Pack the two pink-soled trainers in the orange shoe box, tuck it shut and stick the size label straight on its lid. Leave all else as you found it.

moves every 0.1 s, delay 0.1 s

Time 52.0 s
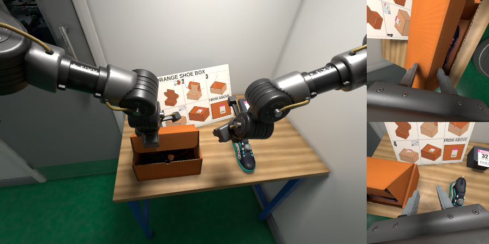C544 R541624365482575563588483545042e605536331 L478627356495591542512542410049e433528315

R540503529506489488500 L501528490511499502500
R543507533507488486500e539515479 L502526491508500501500
R540509532508488485500e532517482 L501521493505500500539
R536512530508489484500e525519485 L500513497500500499500
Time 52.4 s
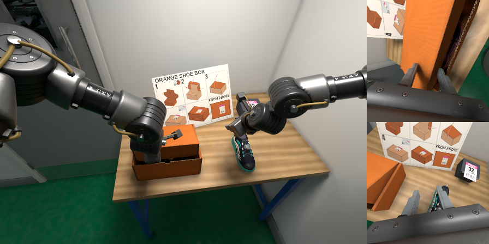C544 R555625376484573567577467555042e620542324 L478636352493585553511553416049e437535316

R535514528508490483500e520520486 L500507497497500499500
R534515528508490483500e517522488 L500504495494500499500
R534515527508490483500e517524488 L501506491493500499500
R534515527508490483500e514521490 L502510487494500499500
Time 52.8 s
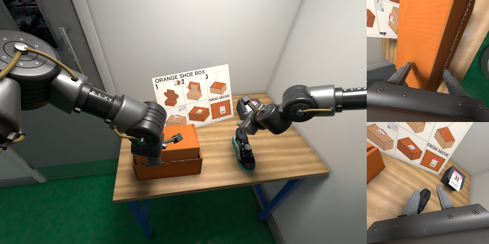C544 R569631387491568572559445559042e628549319 L478639350494587549512550414087e438538317

R533515527508490483500e510519491 L502512487496500500500
R533516528509489484500e510519491 L501516489499500500500
R533519528509489484500e506519494 L501520492501500500500
R534522529508490483500e500518499 L500521496502500500500
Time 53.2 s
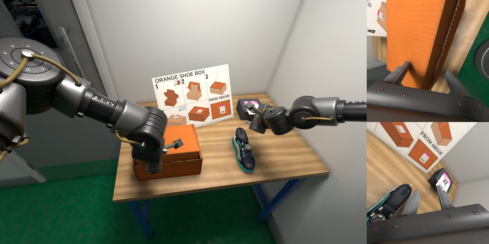C544 R582637398495562578537428559042e633557315 L479644346494589546512546412089e438541317

R533526530508490483500e494519504 L501521497502500500500
R532530532508490484500 L500516499502500500500
R531533531508490485500 L500513500502500500500e500518502
R524529526507492487500 L500508500e496514501
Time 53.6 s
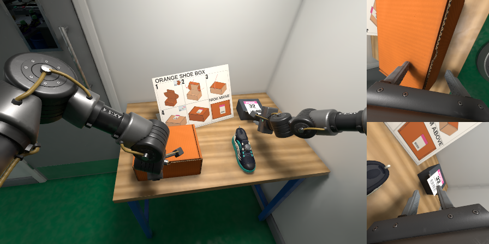C544 R595647410497555584512417555042e631564316 L479651345494587549512549414088e440547318

R518522518505494490500 L499502500e494512502
R508512510 L498488499
R502505503501499498500 L495474497
L490458496
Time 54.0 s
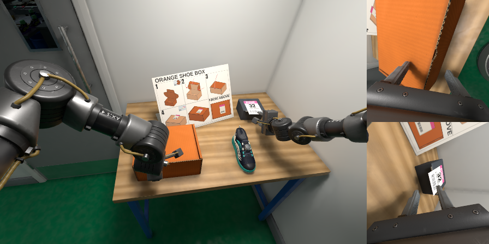C545 R602655416497550586499413550042e626572319 L479650345494587549512550414088e438550318

L483451497500501499500
L472454501500502497500
R499500500 L462462505499503495500
L453469508498503493500
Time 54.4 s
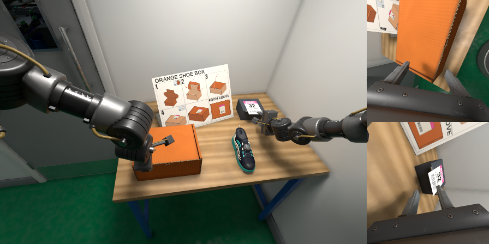C544 R602655417497550587498413550042e625572319 L471633344496587550512550414088e428536316

L450473510498504492500
L448475510499504492500e422491464
L449475510499504493500
L451475509498504493500
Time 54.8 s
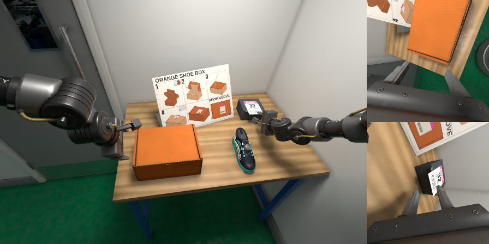C544 R602655417498550587498413550042e626572319 L452622348508588548512547412088e399531305

L453476509498504492500
L459480508499503493500
L469485506500502495500
L483491503
